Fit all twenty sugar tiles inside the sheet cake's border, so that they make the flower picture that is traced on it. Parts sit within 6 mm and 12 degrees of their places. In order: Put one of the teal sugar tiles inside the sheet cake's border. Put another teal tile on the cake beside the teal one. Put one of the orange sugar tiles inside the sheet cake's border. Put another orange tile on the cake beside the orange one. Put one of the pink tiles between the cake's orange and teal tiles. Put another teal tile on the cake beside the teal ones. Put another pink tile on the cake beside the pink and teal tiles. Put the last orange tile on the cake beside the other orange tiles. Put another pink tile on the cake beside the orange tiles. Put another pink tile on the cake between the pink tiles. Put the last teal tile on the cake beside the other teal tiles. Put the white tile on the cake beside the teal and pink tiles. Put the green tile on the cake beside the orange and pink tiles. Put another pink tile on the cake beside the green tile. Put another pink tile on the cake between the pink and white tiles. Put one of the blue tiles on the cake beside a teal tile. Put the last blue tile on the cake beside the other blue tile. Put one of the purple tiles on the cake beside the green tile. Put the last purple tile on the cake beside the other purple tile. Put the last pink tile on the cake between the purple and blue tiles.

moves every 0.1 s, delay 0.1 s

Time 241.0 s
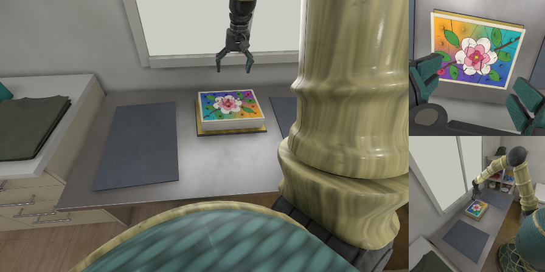C550 R531591415499600501400499508112e527459321 E468550

R501474472499508500500
R500485483
R500495493499502499500
hold
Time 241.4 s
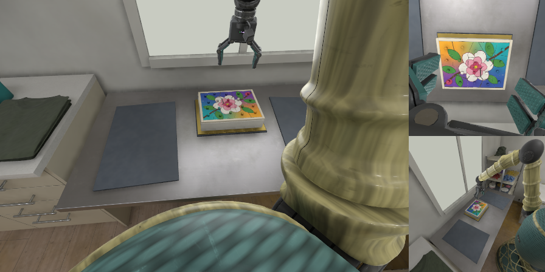C550 R532579403499600501402499519112e524453305 E468550

hold
hold
hold
hold
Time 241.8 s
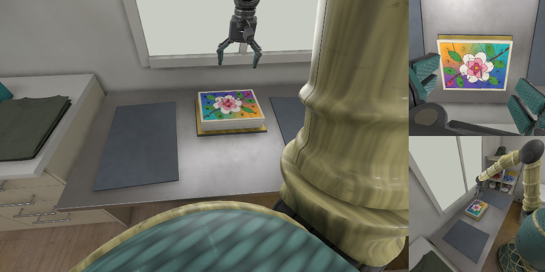C550 R532579403500600500402500520112e523453305 E468550

hold
hold
hold
hold
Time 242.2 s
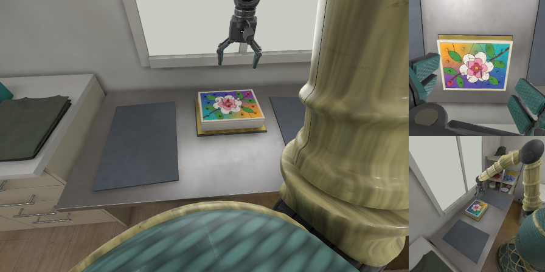C550 R532579403500600500402500520112e523453305 E468550

hold
hold
